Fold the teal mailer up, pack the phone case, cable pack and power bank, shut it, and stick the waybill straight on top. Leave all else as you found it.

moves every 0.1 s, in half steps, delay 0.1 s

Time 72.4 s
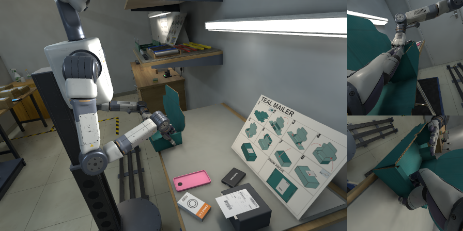C527 R482650468544590504463514592020t515527624i521564625m504558625r488560622l472559609e409613397 L446654512516577439450560562027t549394574i527357597m504346602r482354596l458375581e354608542

R505502497i500495500m500495500r500495500l500495500 Ll498501499
Rm500495500r500495500l500495500 Lt499501503l499502502
R504502498504500503500i501496500m500495500r500495500
R504502495512500505500i501495500m500499500r500496500 L503516501t499502504l499502503
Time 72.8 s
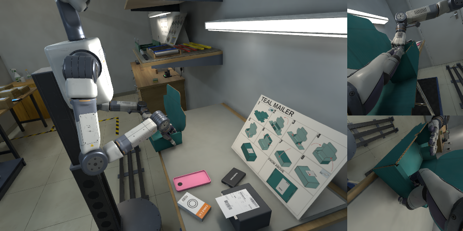C527 R482650467544590505463513592015t515527624i521559625m504553626r488553622l472553609e409613397 L445654512516577438449560562027t549394574i527357597m504346602r482354596l459375580e354608542

R506500494517500507500i500495500 Lt499502504l498502503
R507500492517500507500i500495500r500499500 Ll498502504
R506500494512500505500i500495500r500499500 Lt500502503
Rt500505499i500499499m500497498r500498499l501498500 Lt500502503l499503504
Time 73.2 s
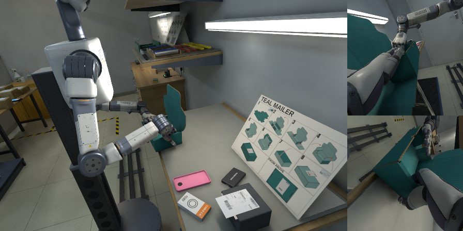C527 R482650467540591515463501593013t515527624i521554626m504554626r487554623l472553609e409612394 L446654512516577438449560562028t549394574i527357597m504346602r482354596l459375581e354608542

Rt501516496i499494497m501494497r500496498l501499500 Ll499503504
Rt503529490i499487493m501490495r501495498l501499500 Lt501502503l498503504
R505500497t505536482i498481490m501487493r501493497l501498499
R504500498503500489500t505535483e479498500 Ll498503504
